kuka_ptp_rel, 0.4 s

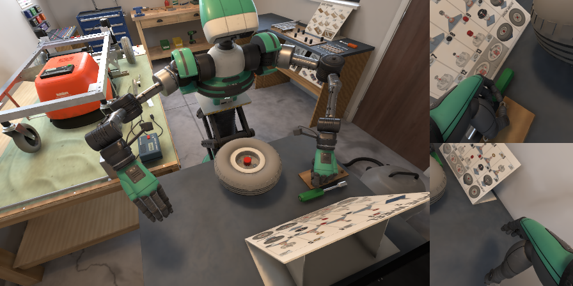R joints 76 65 -44 74 89 -78 -25, 584 -436 194, 0 0 -100, 89 46 0, 95, tips 15 -8 124, 21 102 126, 4 102 125, -12 103 122, -27 100 104. L joints 94 42 -99 85 77 -42 18, 619 121 24, 1 -1 -100, -85 53 -1, 2, tips 18 -33 107, 19 -57 108, 6 -44 65, -10 -41 58, -21 -41 52. Torso joints 231. Base. Camera 939 -349 690, -70 20 -69, 34 94 -7

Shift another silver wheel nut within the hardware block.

R: PTP_REL {A1 0.03, A2 -0.06, A3 -0.02, A4 -0.06, A5 -0.03, A6 -0.01, A7 -0.01}
R: GRIP(95.4)
L: PTP_REL {A1 -0.22, A2 -0.48, A3 0.07, A4 -0.72, A5 0.14, A6 0.12, A7 -0.28}
L: GRIP(0.0)
